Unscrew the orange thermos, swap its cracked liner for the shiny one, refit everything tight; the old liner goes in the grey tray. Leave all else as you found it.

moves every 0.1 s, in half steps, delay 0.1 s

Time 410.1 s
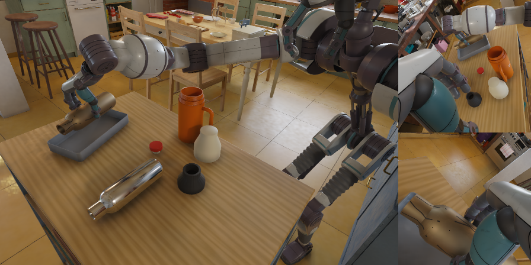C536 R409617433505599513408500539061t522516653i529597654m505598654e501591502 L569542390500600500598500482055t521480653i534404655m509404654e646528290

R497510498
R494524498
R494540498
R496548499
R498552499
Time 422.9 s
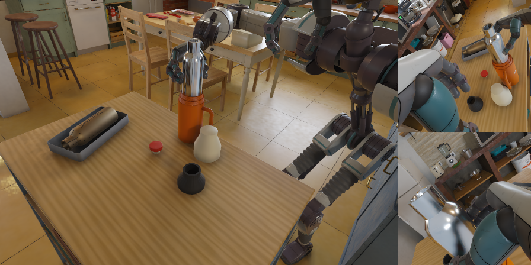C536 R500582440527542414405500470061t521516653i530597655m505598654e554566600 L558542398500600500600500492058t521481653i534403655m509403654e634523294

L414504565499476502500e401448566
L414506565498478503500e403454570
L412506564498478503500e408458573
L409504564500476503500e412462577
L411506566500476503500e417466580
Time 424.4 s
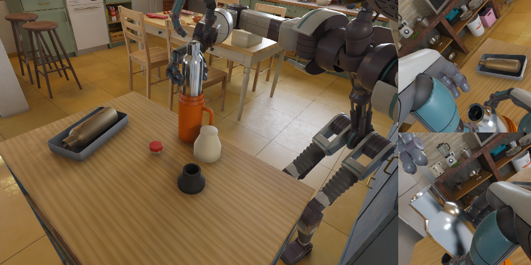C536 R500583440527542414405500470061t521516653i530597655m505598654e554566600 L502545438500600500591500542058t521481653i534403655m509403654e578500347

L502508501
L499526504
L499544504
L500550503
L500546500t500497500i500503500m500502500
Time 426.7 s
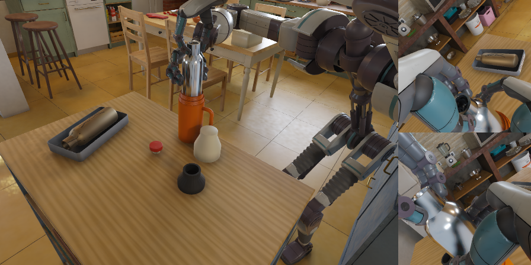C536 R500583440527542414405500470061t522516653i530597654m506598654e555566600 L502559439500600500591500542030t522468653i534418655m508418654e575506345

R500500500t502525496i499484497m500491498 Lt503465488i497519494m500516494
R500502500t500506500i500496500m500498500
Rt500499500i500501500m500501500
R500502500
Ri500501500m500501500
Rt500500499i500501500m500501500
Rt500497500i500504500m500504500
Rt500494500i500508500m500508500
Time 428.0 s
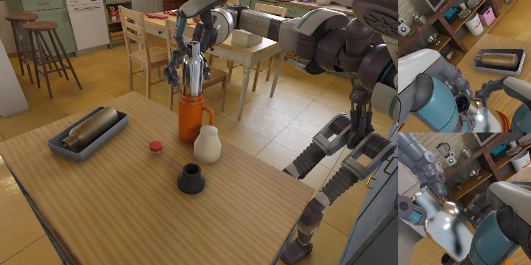C536 R500584440527542414405500470089t522503653i530613655m506614655e555567600 L502559439500600500591500541029t521467653i534418655m509417654e575506345

Rt500491500i500508500m500509500
Rm500505500 L500502500
Rm500501500 L501516498
R500506500 L501532498t505465488i497518494m499516493
R500526503506500502500 L501550498
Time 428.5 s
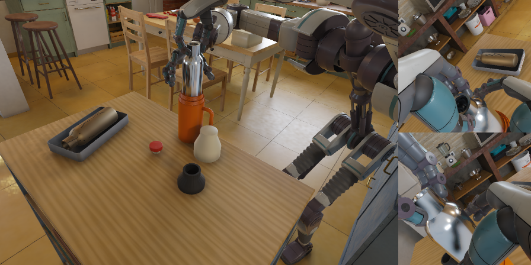C536 R500584440527542414405500470113t522491653i530624655m506625655e554567600 L502561439500600500591500541029t521467653i534418655m509417654e574507345

R499550504509500504500 L500560497e490520497
R499574504510500503500 L500564497
R500590500509500502500 L501562498
R502598494506500502500 L501564498
R504594491t500503500i500498500m500498500e481510488 L501560498
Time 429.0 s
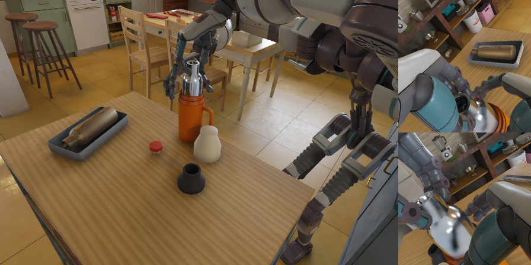C536 R499599441526549417405500470113t522491653i530624655m506625655e554568600 L502575438500600500591500541029t521467653i534418654m508418654e572513344

R504578491t500506500i500495500m500496500e484512488 L501546498
R505552494m500496500 L501530498
R505530496t500505500i500496500m500495500 L502518501
Rt500505500i500496500m500495500 L502510501
Rt500505500i500496500m500495500
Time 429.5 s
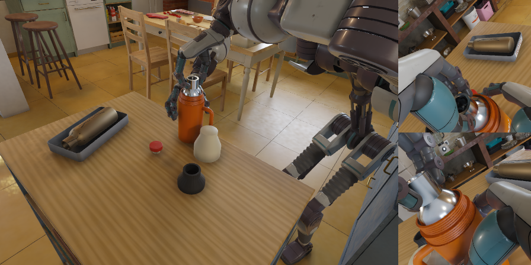C536 R500616439526550417405500470101t522498653i530619655m506620655e550572597 L502587438500600501591500542029t521467653i534418654m508418654e569519343

Rt500505500i500496500m500495500
Rt500505500i500496500m500495500
Rt500505500i500496500m500495500
Rt500501500i500496500m500501500 Lt506465488
Rt499500500i500501500m500501500
Rt500511500i500495500m500496499
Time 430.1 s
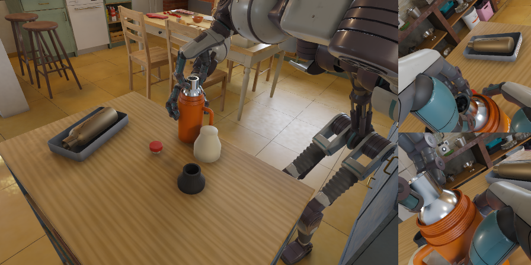C536 R500616439526550417405500470089t522504653i530612655m506614655e550572597 L502587438500600501591500542029t521467653i534418654m508418654e569519343

Rt501525499i500486500m500491499
Rt502538496i500476499m500486499
Rt502538496i500476499
Rt502539495i500474499m500484499
hold
Lt504477493i498512496m500510496
Lt501494499i499503499m500503499
L500502500t500501500i500499500m500499500
Le502492504
Li500499500
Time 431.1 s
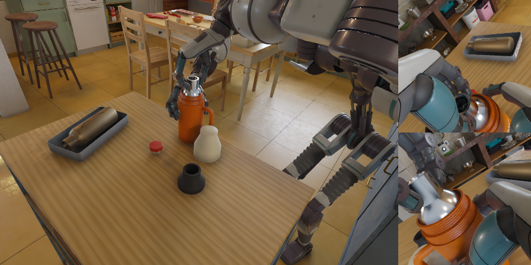C536 R500616439526550417405500470084t522507653i530610655m506613654e550572597 L502587438500600501591500541033t521469653i534417654m508416654e569519343

Lt500501500m500499500
L500498500t500503500i500497500m500497500
L500484500t500507500i500492500m500492500
L500464500t500510500i499488500m500487500
L499446502m501490500
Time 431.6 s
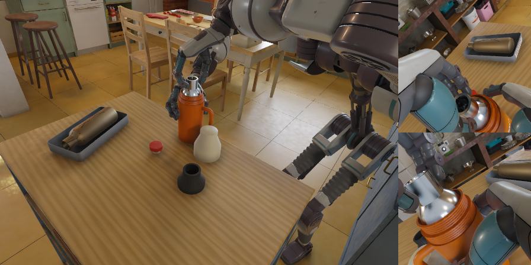C536 R500616439526550417405500470084t522507653i530610655m506613654e550572597 L502583438500600500591500541047t521476653i534408655m508408654e570516343

L499438502m501495500
L499446502i500499500m501500500e512470507
L499462502m500501500
L499482502
hold
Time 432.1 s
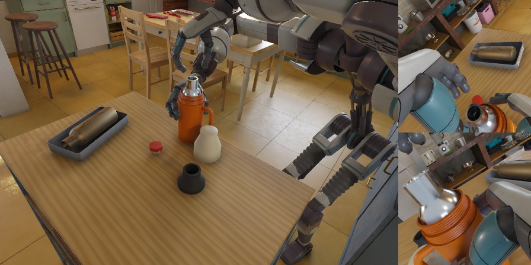C536 R500616439526550417405500470084t522507653i530610655m506613654e550572597 L502572439500600500591500541057t521481653i534404655m509404654e573511344

hold
hold
L502498474500504500500
L502498444500510500500
L503496412500516500500
L505498394500520500500t500502500i500498500m500498500e566526402
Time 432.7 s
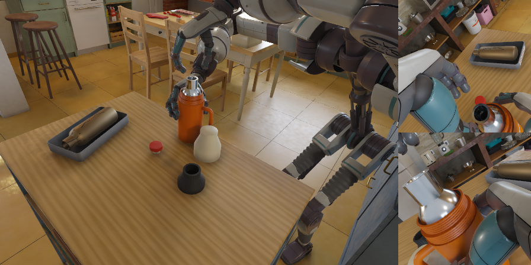C536 R500616439526550417405500470084t522507653i530610655m506613654e550572597 L502571433500600500592500538057t521481653i534404655m509404654e576512339

L505508386500522500500t500504500i500495500m500495500e573534400
L507522390500522500500e572546404
L505544396501522498500e566556415
L504562405501520498500
L503572412500520500500
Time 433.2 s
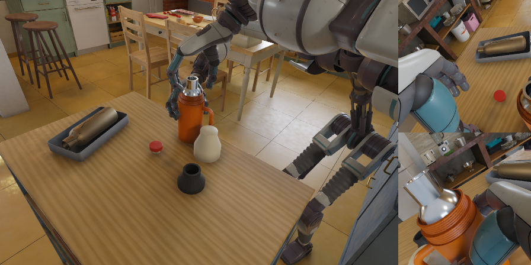C536 R500616439526550417405500470084t522507653i530610655m506613654e550572597 L503576405500600500598500519065t521484653i534399655m509399654e593523314

L504578418500518500500
L503584422500516500500e554562448
L503590432500514500500e551554456
L503600450500512500500e534560468
L502604467500508500500e518558479
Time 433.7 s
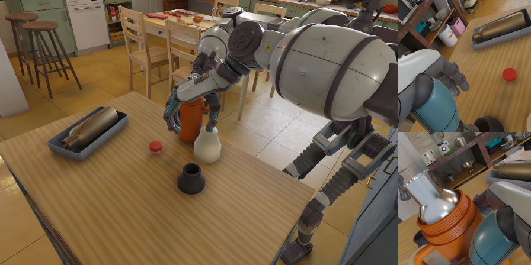C536 R500616439526550417405500470084t522507653i530610655m506613654e550572597 L504599383500600500600500502065t521484653i534399655m509399654e609543297

L500592483e507548488
L500566493e500534493
L503538500e500520497
hold
Rt503539495i499475498
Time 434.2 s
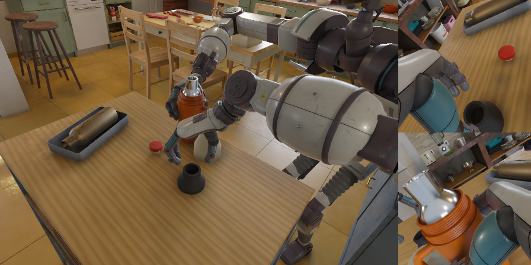C536 R500616439526550417405500470084t522507653i530610655m506613654e550572597 L505617379500600500600500499065t521484653i534399655m509399654e610551295

hold
hold
hold
L500516500
L500534500
L500546500
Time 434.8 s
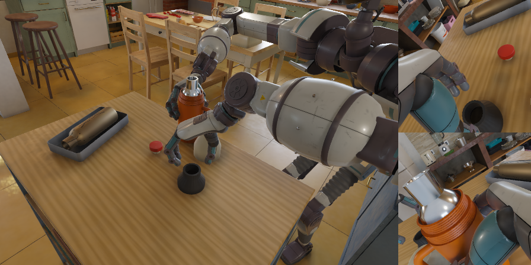C536 R500616439526550417405500470084t522507653i530610655m506613654e550572597 L505619380500600500600500500065t521484653i534399655m509399654e610552295

L498548499t500497500i500502500m500501500
L500542500t500494500i500505500m500505500e498514499
L500530500e497510500
L500514500t500495500i500505500m500505500e501504498
Lt500496500i500505500m500505500e501504498
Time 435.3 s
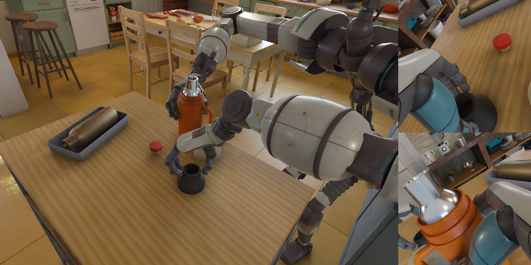C536 R500616439526550417405500470084t522507653i530610655m506613654e550571597 L504630380500600500600500499056t521479653i534403655m509403654e609557295

Li500505500m500505500
Lt500497500i500505500m500505500
Lt500501500i500505500m500499500
Li500505500
Lt501494499i500502499m500503499
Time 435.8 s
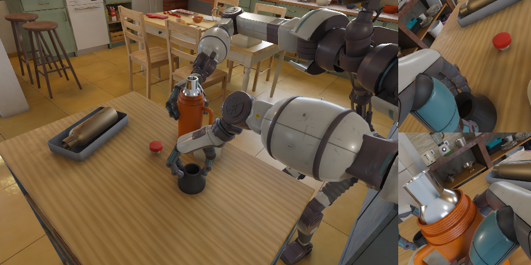C536 R500616439526550417405499470084t522507653i530610655m506613654e550572597 L504630380500600500600500499049t521478653i534410655m509407654e609557295

Lt502478496i499508498m500511498
Lt503465492i498514497m499517496
Lt503464490i498517496m499517495
Lt503464490i498518496m499518495
Li498519495m500518494
hold
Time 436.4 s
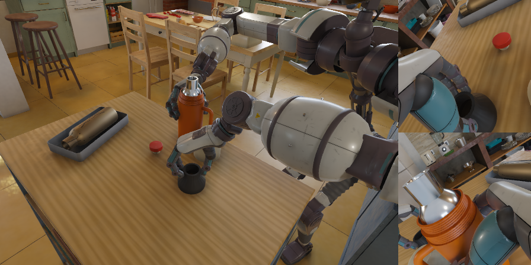C536 R500616439526550417405499470084t522507653i530610655m506613654e550572597 L504630380500600500600500500044t521474653i534411654m509409654e609557295

hold
L500476500500494500500
L500450500500486500500
L499420502500480500500e491456508
L500406503500474500500e486446515
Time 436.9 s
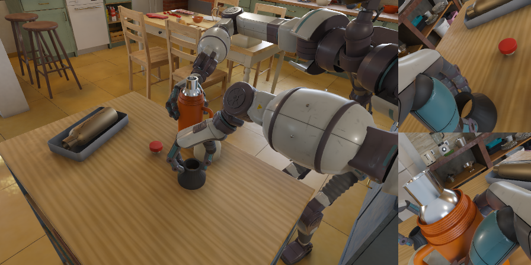C536 R500616439526550417405499470084t522507653i530610655m506613654e550572597 L504620379500600500600500508044t521475653i534411654m509409654e608553296

L500394510500468500500e479440522
L498392519500462500500e466434532
L498396536498454499500e448430546
L497396550498448499500e436418562
L496400562498442499500e423418580
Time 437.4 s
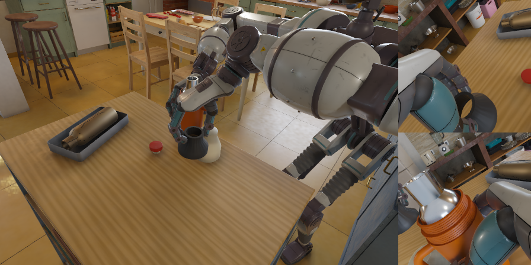C536 R500616439526550417405499470084t522507653i530610655m506613654e550572597 L504593386500600501590500545044t521475653i534411654m509409654e599535305

L494402571498438499500e416418595
L495408576498438499500e418420606
L496410579497436498500e430402620
L498420583497434498500e442388637
L497432590497430500500e454384651
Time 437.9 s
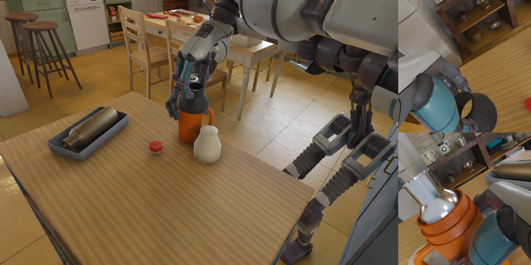C536 R500616439526550417405500470084t522507653i529610655m506613654e550572597 L503571403500600501555499583044t521475653i534411654m509409654e583518326

L495454596497428500500e451418651
L494472598498428499500e451442651
L492488597498430499500e458458649
L493494592498432499500e464470641
L497514580498442499500e467492613
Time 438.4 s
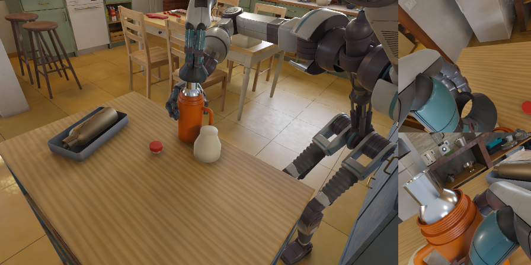C536 R500616439526550417405499470084t522507653i530610655m506613654e550572597 L502563430500600500487500599044t521475653i534411654m509409654e569496371

L497532560500456500500e471508578
L497550530500476500500e470530533
L497558508e472544497
L498552499e478540486
L501538498e485530486
